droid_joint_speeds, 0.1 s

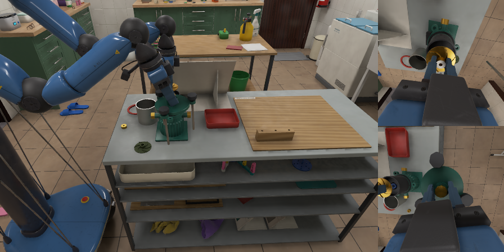R joints -14 34 89 0 -100 0, 671 -71 316, 38 10 -92, 24 -97 0, 36. L joints -6 39 73 0 -111 6, 643 160 256, 0 0 -100, 1 -100 0, 24. Torso joints 775. Base. Camera 729 -718 682, -1 80 -59, 100 0 -1

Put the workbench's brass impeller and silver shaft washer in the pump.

[0.00, 0.00, 0.01, 0.00, -0.01, 0.00, 1.00, 0.00, -0.01, 0.02, 0.00, -0.01, 0.00, 1.00, 0.000, 0.000, 0.000, 0.00]
